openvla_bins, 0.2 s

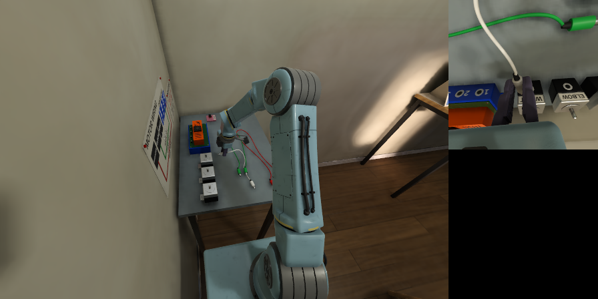R 0 17 813, -14 72 68, 32 68 -66, 13. Base. Camera 658, 0 -70 -72

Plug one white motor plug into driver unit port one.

122 126 138 129 144 144 0 128 128 128
